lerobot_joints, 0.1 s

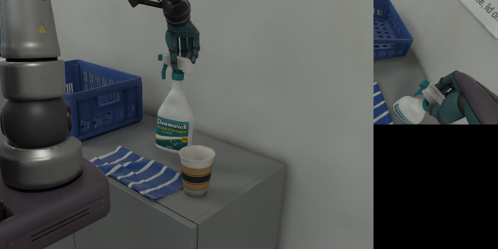R joints -53 9 -55 106 39 41 -54, 510 90 295, 0 0 -100, 86 50 -1, 18, tips 16 32 124, 21 67 125, 4 64 125, -12 61 121, -27 62 109. Torso joints 720. Camera -257 -625 544, 70 61 -37, 67 -75 2
{"j1.pos": -53.3, "j2.pos": 9.3, "j3.pos": -55.3, "j4.pos": 106.2, "j5.pos": 39.4, "j6.pos": 41.4, "j7.pos": -53.7, "grip.pos": 19, "thumb_x.pos": 16.0, "thumb_y.pos": 31.9, "thumb_z.pos": 124.0, "index_x.pos": 21.0, "index_y.pos": 66.6, "index_z.pos": 125.2, "middle_x.pos": 4.0, "middle_y.pos": 63.8, "middle_z.pos": 125.4, "ring_x.pos": -12.2, "ring_y.pos": 60.8, "ring_z.pos": 121.4, "little_x.pos": -27.5, "little_y.pos": 62.3, "little_z.pos": 109.4, "t1.pos": 720.1}

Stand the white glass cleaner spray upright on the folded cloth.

{"j1.pos": -66.6, "j2.pos": -2.0, "j3.pos": -56.0, "j4.pos": 113.4, "j5.pos": 9.5, "j6.pos": 31.9, "j7.pos": -17.7, "grip.pos": 3, "thumb_x.pos": 16.5, "thumb_y.pos": 59.1, "thumb_z.pos": 112.9, "index_x.pos": 20.0, "index_y.pos": 51.1, "index_z.pos": 120.2, "middle_x.pos": 4.0, "middle_y.pos": 55.9, "middle_z.pos": 121.4, "ring_x.pos": -11.8, "ring_y.pos": 57.2, "ring_z.pos": 120.0, "little_x.pos": -27.4, "little_y.pos": 62.2, "little_z.pos": 109.4, "t1.pos": 720.3}
